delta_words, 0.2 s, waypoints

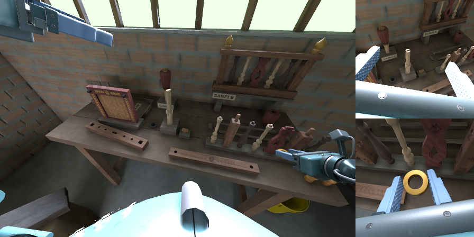R 404 391 242, -6 67 74, 100 -1 9, 41. L -175 27 292, 56 41 72, 74 14 -66, 110. Base. Camera 538, 0 67 74, 100 0 0

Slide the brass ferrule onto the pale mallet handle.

R left 38 up 37 away 23 ccw 1 close 10 L right 0
